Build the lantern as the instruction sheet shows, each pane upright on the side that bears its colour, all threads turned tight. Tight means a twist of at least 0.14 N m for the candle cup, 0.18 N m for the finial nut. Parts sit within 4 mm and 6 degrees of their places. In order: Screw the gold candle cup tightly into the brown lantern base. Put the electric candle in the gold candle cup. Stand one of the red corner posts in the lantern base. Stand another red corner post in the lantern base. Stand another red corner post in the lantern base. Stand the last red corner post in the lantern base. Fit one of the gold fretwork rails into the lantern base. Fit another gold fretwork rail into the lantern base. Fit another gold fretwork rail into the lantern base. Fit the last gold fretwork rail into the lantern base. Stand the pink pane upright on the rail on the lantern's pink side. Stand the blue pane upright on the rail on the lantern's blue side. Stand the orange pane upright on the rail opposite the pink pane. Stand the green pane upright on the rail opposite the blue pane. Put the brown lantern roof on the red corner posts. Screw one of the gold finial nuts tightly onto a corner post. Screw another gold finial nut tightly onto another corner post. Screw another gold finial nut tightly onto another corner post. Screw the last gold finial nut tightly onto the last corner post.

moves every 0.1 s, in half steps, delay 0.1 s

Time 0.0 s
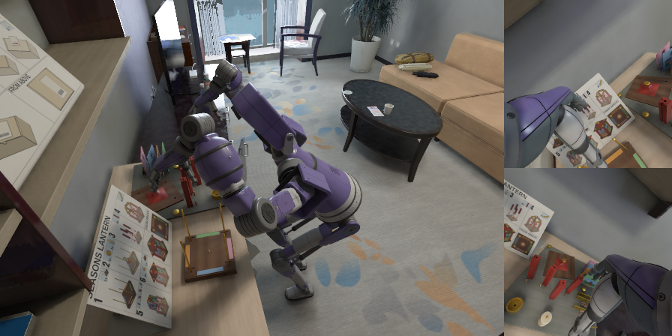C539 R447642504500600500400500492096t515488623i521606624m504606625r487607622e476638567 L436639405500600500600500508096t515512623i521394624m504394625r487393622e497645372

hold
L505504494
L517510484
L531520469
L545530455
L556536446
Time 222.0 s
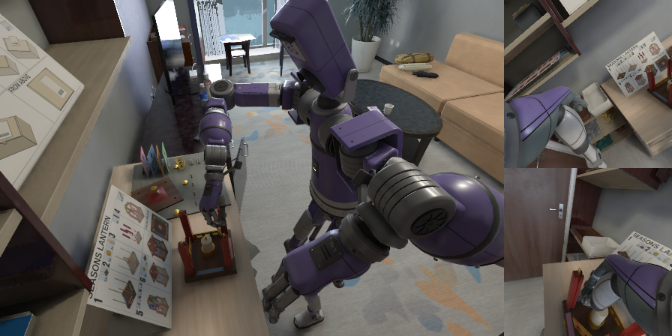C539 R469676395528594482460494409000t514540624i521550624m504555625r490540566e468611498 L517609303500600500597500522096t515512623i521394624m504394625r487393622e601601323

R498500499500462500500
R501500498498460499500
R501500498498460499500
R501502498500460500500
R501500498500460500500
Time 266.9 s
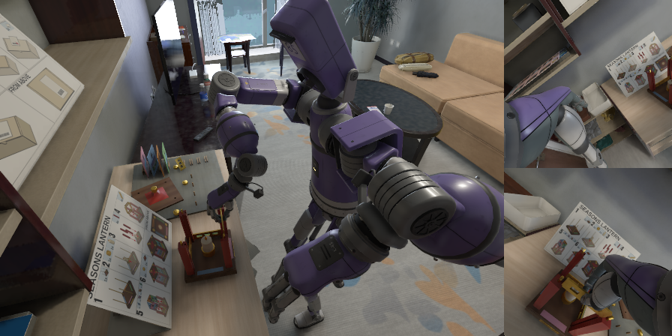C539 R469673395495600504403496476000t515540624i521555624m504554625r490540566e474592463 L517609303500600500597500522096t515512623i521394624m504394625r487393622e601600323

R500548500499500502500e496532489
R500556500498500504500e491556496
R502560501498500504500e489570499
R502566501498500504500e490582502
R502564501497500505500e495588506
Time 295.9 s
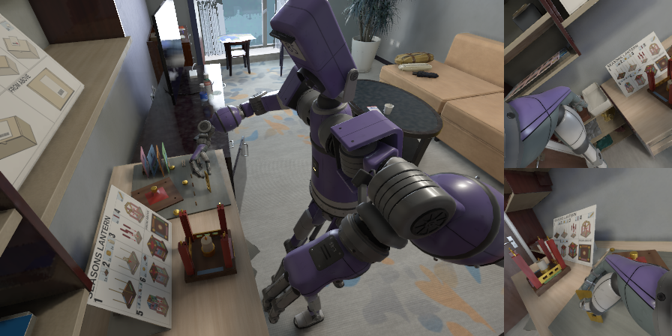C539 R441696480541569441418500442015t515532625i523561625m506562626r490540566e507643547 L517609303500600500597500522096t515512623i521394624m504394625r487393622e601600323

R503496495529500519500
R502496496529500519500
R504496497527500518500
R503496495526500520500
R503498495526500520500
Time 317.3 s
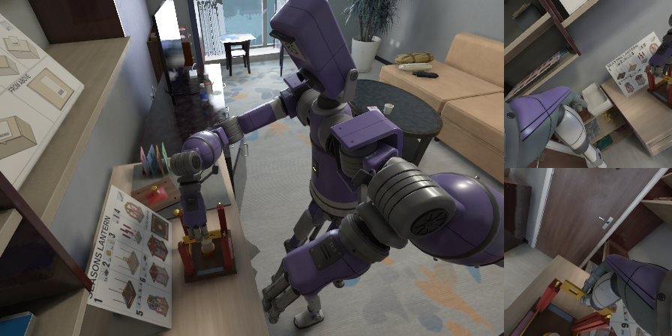C539 R457669378501600499518498402000t515539625i522554624m504555626r490540566e473635470 L517609303500600500597500522096t515512623i521394624m504394625r487393622e601601323

hold
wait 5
R499500497
hold
hold
hold
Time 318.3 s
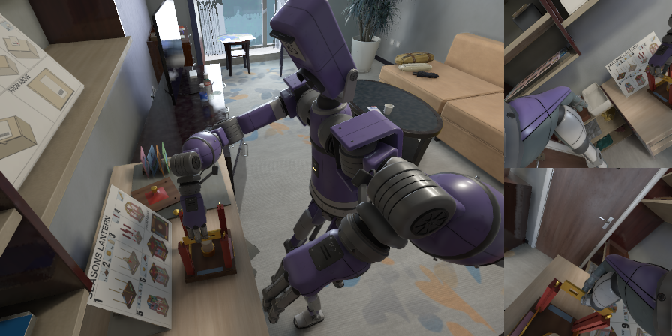C539 R457669377501600499518498402000t515539625i522554624m504555626r490540566e473635469 L517609303500600500597500522096t515512623i521394624m504394625r487393622e601601323

hold
R500502500
R500506500
R500508500
R500508500
R500506500
hold
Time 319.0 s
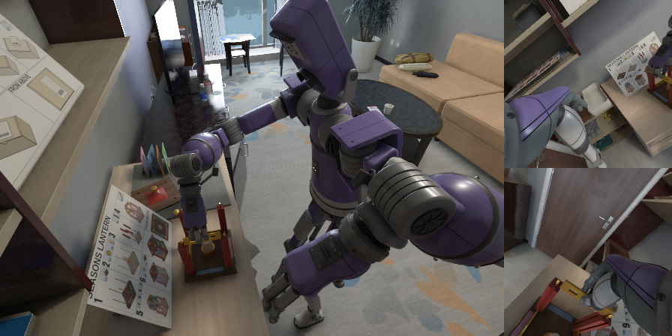C539 R457671377501600499518498402000t515539625i522554624m504555626r490540566e474636469 L517609303500600500597500522096t515512623i521394624m504394625r487393622e601601323

R500502500
hold
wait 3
R500514500
R502530501
R502550501502500501500
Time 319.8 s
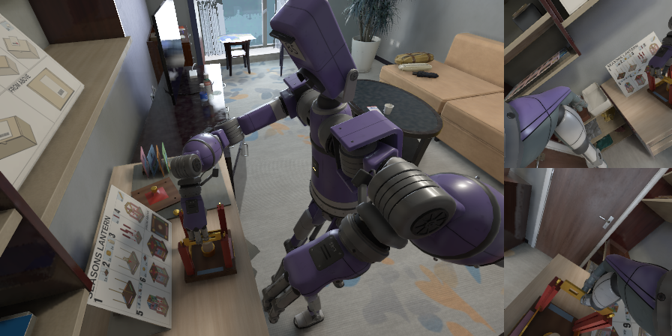C539 R457673377501600499518499402000t515539625i522554624m504555626r490540566e474638470 L517609303500600500597500522096t515512623i521394624m504394625r487393622e601601323

R500560500
R500564500
R500564500
R500562500
R500566500
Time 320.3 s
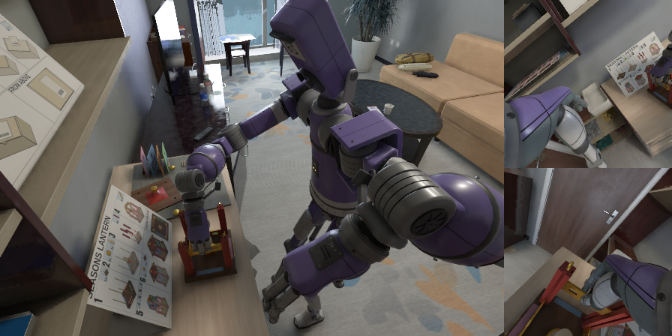C539 R457689378501600499518499402000t515539625i522554624m504555626r490540566e478645469 L517609303500600500597500522096t515512623i521394624m504394625r487393622e601601323

R501564498501500503500
R502564501
R500556500
R500548500
R500534500
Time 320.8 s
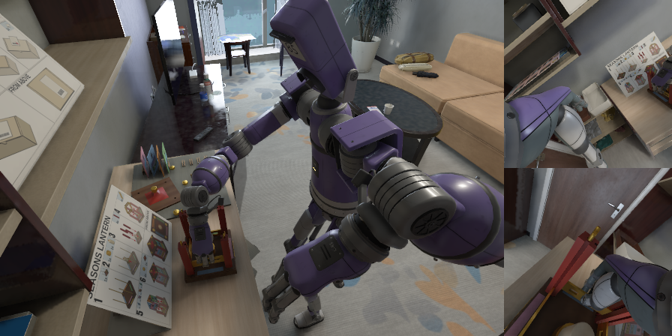C539 R457705377500600500518500402000t515539625i522554624m504555626r490540566e482651467 L517609303500600500597500522096t515512623i521394624m504394625r487393622e601601323

R500524500
R500510500
R500504500
hold
hold
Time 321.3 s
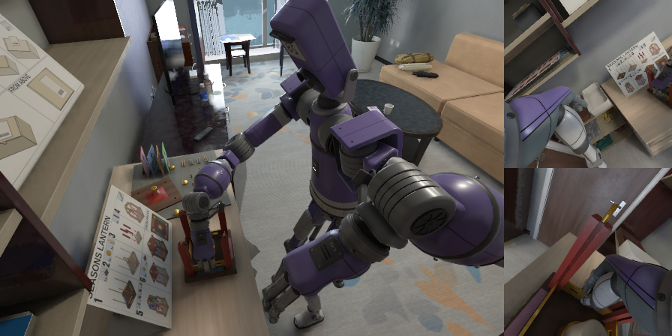C539 R457709377499600500518500402000t515539625i522554624m504555626r490540566e483652466 L517609303500600500597500522096t515512623i521394624m504394625r487393622e601601323

R500500500t499502499i499497499m500500499
Rt500501500i500499500m500499500
Rt500499500i500501500m500501500
Rt500499500i500502500m500501500
Rt500498500i500502500m500502500
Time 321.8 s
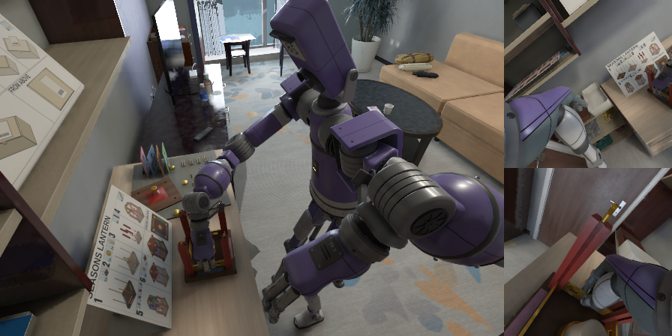C539 R457709377499600500518500402003t515537625i521555625m504556626r490540566e483652466 L517609303500600500597500522096t515512623i521394624m504394625r487393622e601601323

R500498500t500498500i500503500m500503500
R500486500t500495500i500505500m500505500
R500472500i501504501m501504500e487484507
R500464500i502502501
R500468500i502501501m502501500
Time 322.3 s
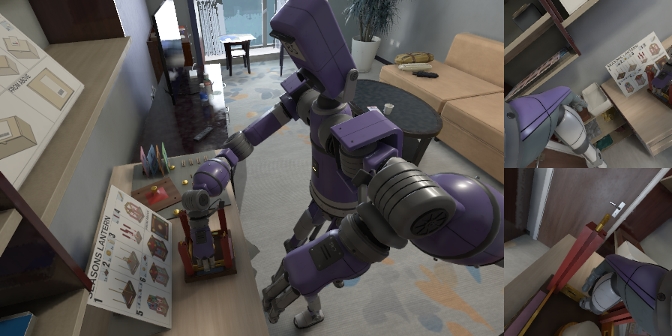C539 R457704378499600500518500402013t514533625i522561625m505561626r490540566e481650467 L517609303500600500597500522096t515512623i521394624m504394625r487393622e601601323

R500482500
hold
hold
hold
R501482498
R501462498
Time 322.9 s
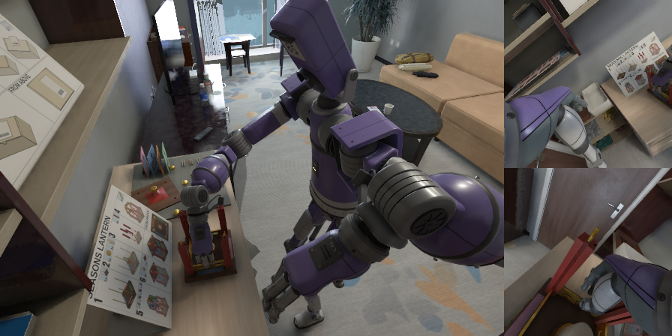C539 R457702378500600500518500402014t515532625i523561626m506561626r490540566e480649468 L517609303500600500597500522096t515512623i521394624m504394625r487393622e601601323

R499432502500502500500
R502414505500508500500
R504408509498518499500
R508412511498530499500
R511434514498536499500
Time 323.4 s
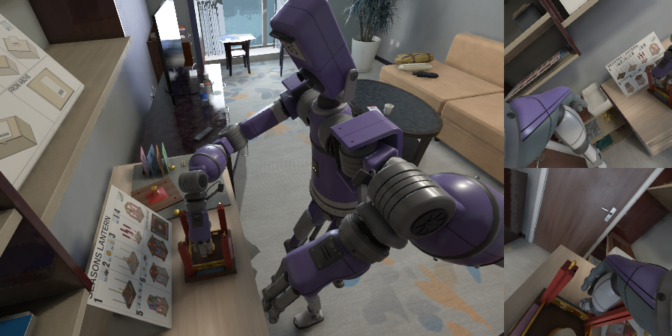C539 R457682379499600499508499400014t515532625i523561626m506561626r490540566e475642473 L517609303500600500597500522096t515512623i521394624m504394625r487393622e601601323

R511454514496538500500
R510474516496538500500
R510482516496538498500e496500525
R511490514498538499500
R511494514497538501500
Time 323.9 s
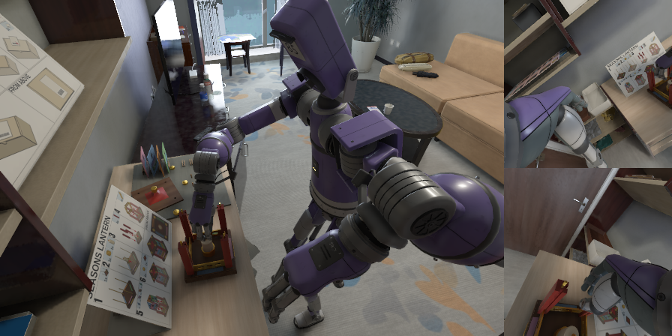C539 R460672383499600496474496404014t515532625i523561626m506561626r490540566e474642481 L517609303500600500597500522096t515512623i521394624m504394625r487393622e601601323

R512500515497538501500
R512500515497538501500
R511500514497538501500
R511500514497538501500
R511500514497538501500
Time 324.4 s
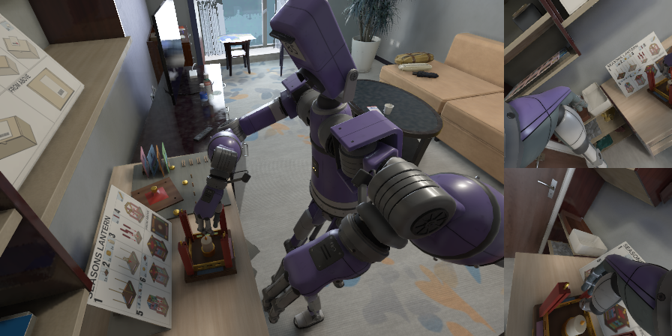C539 R463672387496600494443493418014t515532625i523561626m506561626r490540566e476646482 L517609303500600500597500522096t515512623i521394624m504394625r487393622e601601323

R511500514497538501500
R511502514498538504500
R511504514498538504500
R511510514499536502500
R511514514499538502500e510512480
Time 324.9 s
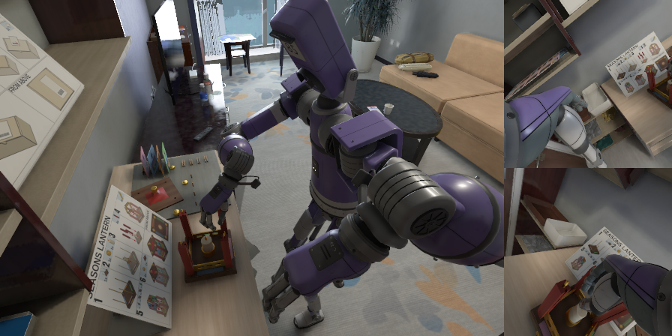C539 R465673390492599494418490443014t515532625i523561626m506561626r490540566e479650479 L517609303500600500597500522096t515512623i521394624m504394625r487393622e601601323

R512524513498538504500
R511536514500538504500
R511558514501536503500
R512578513501534503500
R509592509499524502500e530540499
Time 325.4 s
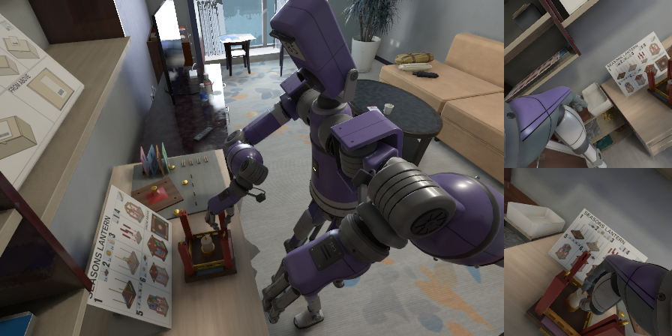C539 R468683394488599496404487474014t515532625i523561626m506561626r490540566e484658474 L517609303500600500597500522096t515512623i521394624m504394625r487393622e601601323

R504590504499512502500e524532505
R501574503e519524507
R500548500500502500500e513514504
R500524500
R500508500
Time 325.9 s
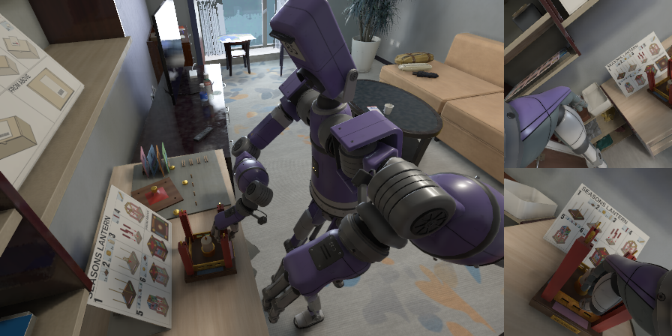C539 R469701395486599498402486483014t515532625i523561626m506561626r490540566e489663476 L517609303500600500597500522096t515512623i521394624m504394625r487393622e601600323

hold
hold
hold
R500508500
R500518500
R502526501
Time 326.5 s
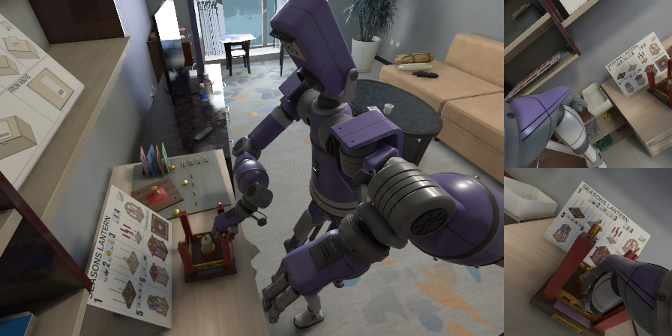C539 R469703395487599497402486483014t515532625i523561626m506561626r490540566e489664476 L517609303500600500597500522096t515512623i521394624m504394625r487393622e601601323

R501526498
R501524498
R500520500
R500512500
hold
